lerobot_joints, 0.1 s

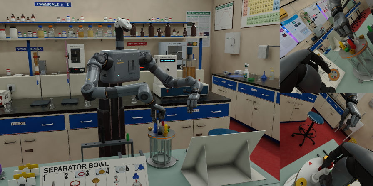R joints 34 41 -40 100 75 -67 -38, 549 -79 254, 0 0 -100, 15 99 0, 3, tips 17 33 123, 25 61 125, 6 45 63, -14 43 57. L joints 16 42 -15 100 83 -57 -44, 590 184 281, 17 -30 -94, -47 81 -35, 19, tips 16 -22 123, 26 -71 125, 6 -44 74, -13 -41 66. Torso joints 830. Base. Camera 1611 -1080 730, -76 62 -20, 63 77 -2
{"right_j1.pos": 34.4, "right_j2.pos": 41.0, "right_j3.pos": -40.2, "right_j4.pos": 99.6, "right_j5.pos": 75.4, "right_j6.pos": -67.2, "right_j7.pos": -37.8, "right_grip.pos": 3, "right_thumb_x.pos": 17.1, "right_thumb_y.pos": 33.1, "right_thumb_z.pos": 123.2, "right_index_x.pos": 24.7, "right_index_y.pos": 60.7, "right_index_z.pos": 124.8, "right_middle_x.pos": 5.6, "right_middle_y.pos": 45.1, "right_middle_z.pos": 63.1, "right_ring_x.pos": -13.5, "right_ring_y.pos": 42.6, "right_ring_z.pos": 56.8, "left_j1.pos": 16.0, "left_j2.pos": 42.0, "left_j3.pos": -14.6, "left_j4.pos": 100.1, "left_j5.pos": 82.8, "left_j6.pos": -57.4, "left_j7.pos": -44.4, "left_grip.pos": 20, "left_thumb_x.pos": 16.4, "left_thumb_y.pos": -21.8, "left_thumb_z.pos": 123.4, "left_index_x.pos": 25.7, "left_index_y.pos": -70.7, "left_index_z.pos": 125.0, "left_middle_x.pos": 5.6, "left_middle_y.pos": -43.5, "left_middle_z.pos": 74.5, "left_ring_x.pos": -13.1, "left_ring_y.pos": -40.5, "left_ring_z.pos": 66.5, "t1.pos": 829.5, "forward.pos": 0.0, "left.pos": 0.0, "turn_left.pos": 0.0}

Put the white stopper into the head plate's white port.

{"right_j1.pos": 34.0, "right_j2.pos": 40.6, "right_j3.pos": -40.7, "right_j4.pos": 98.7, "right_j5.pos": 75.0, "right_j6.pos": -66.5, "right_j7.pos": -38.5, "right_grip.pos": 0, "right_thumb_x.pos": 23.0, "right_thumb_y.pos": 56.1, "right_thumb_z.pos": 114.2, "right_index_x.pos": 22.7, "right_index_y.pos": 36.7, "right_index_z.pos": 113.8, "right_middle_x.pos": 5.6, "right_middle_y.pos": 45.2, "right_middle_z.pos": 63.1, "right_ring_x.pos": -13.5, "right_ring_y.pos": 42.7, "right_ring_z.pos": 56.8, "left_j1.pos": 16.2, "left_j2.pos": 41.9, "left_j3.pos": -14.7, "left_j4.pos": 99.9, "left_j5.pos": 82.9, "left_j6.pos": -57.5, "left_j7.pos": -44.5, "left_grip.pos": 20, "left_thumb_x.pos": 16.5, "left_thumb_y.pos": -21.7, "left_thumb_z.pos": 123.4, "left_index_x.pos": 25.6, "left_index_y.pos": -70.8, "left_index_z.pos": 125.0, "left_middle_x.pos": 5.6, "left_middle_y.pos": -43.7, "left_middle_z.pos": 73.7, "left_ring_x.pos": -13.3, "left_ring_y.pos": -40.7, "left_ring_z.pos": 66.4, "t1.pos": 829.5, "forward.pos": -0.1, "left.pos": 0.0, "turn_left.pos": 0.0}
